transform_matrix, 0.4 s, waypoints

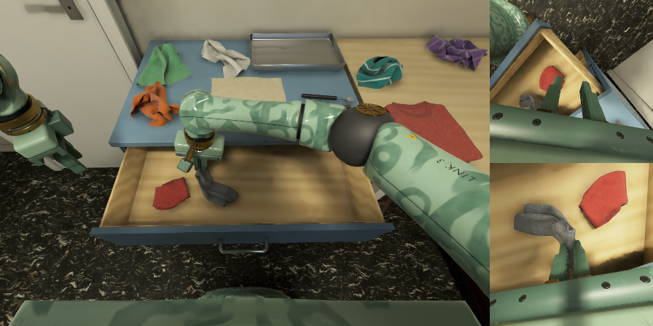R 481 125 755, -1 17 -99, 3 98 17, 7. L 418 362 880, -1 0 -100, 82 57 -1, 29. Base. Head 0 58. Camera 177 0 1260, 53 0 -85, 0 -100 0
right matrix: -1.000 0.027 -0.011 0.481 0.025 0.985 0.171 0.125 0.016 0.171 -0.985 0.755; gripper: 0.007
left matrix: -0.569 0.823 -0.006 0.418 0.823 0.569 -0.003 0.362 0.001 -0.007 -1.000 0.880; gripper: 0.029
base: 0.000 0.000 0.000
head: 0.001 1.014

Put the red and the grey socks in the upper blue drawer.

right matrix: -0.999 0.042 -0.005 0.482 0.040 0.970 0.240 0.148 0.015 0.240 -0.971 0.733; gripper: 0.008
left matrix: -0.569 0.823 -0.006 0.418 0.823 0.569 -0.004 0.362 0.001 -0.007 -1.000 0.880
